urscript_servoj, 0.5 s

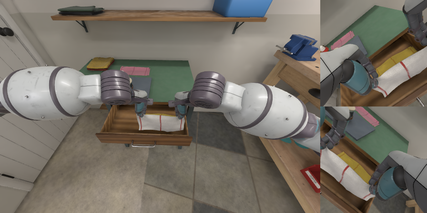R joints 94 46 -63 133 44 -93 65, 615 -81 810, -5 -1 -100, 99 16 -5, 0, tips 22 52 151, 30 69 154, 6 68 153. L joints 115 52 -87 133 48 -82 76, 622 107 808, -5 1 -100, -99 11 5, 0, tips 22 -51 150, 30 -70 154, 7 -69 153. Torso joints 288. Base. Head 2 46. Camera 256 3 1238, 69 2 -72, 3 -100 0
servoj([1.6418, 0.8011, -1.1072, 2.3248, 0.7633, -1.6275, 1.1393]) # right
rq_move(255) # right
set_thumb([0.022, 0.052, 0.151]) # right
set_index([0.030, 0.069, 0.154]) # right
set_middle([0.006, 0.068, 0.153]) # right
servoj([2.0088, 0.9137, -1.5187, 2.3227, 0.8445, -1.4255, 1.3322]) # left
rq_move(255) # left
set_thumb([0.022, -0.051, 0.150]) # left
set_index([0.030, -0.070, 0.154]) # left
set_middle([0.007, -0.069, 0.153]) # left
set_torso([0.288])
set_base([0.000, 0.000, 0.0000])
set_head([0.0346, 0.8021])

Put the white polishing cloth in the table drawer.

servoj([1.5996, 0.8149, -1.1528, 2.3359, 0.6970, -1.5900, 1.1609]) # right
set_thumb([0.024, 0.068, 0.144]) # right
set_index([0.029, 0.056, 0.149]) # right
set_middle([0.006, 0.065, 0.151]) # right
servoj([1.9670, 0.9198, -1.5615, 2.3342, 0.7686, -1.4010, 1.3625]) # left
set_thumb([0.023, -0.066, 0.145]) # left
set_index([0.030, -0.058, 0.149]) # left
set_middle([0.007, -0.065, 0.151]) # left
set_base([0.000, 0.000, 0.0001])
